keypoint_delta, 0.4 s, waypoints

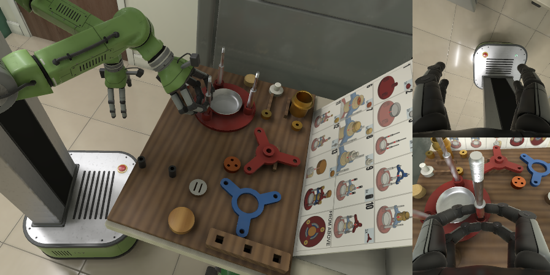R 34 600 529, 67 70 -24, -32 -1 -95, 9, tips 18 -14 130, 18 11 131, -18 5 130, -18 -6 130. L -252 831 752, 0 100 0, 2 0 -100, 126, tips 18 74 147, 18 -74 147, -18 -74 147, -18 74 147. Base. Camera 1526, 5 81 58, 100 -6 0

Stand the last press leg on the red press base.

R499501500498501492504501509t500502498i500496498m500497498r500503498 L500499501 B500500500
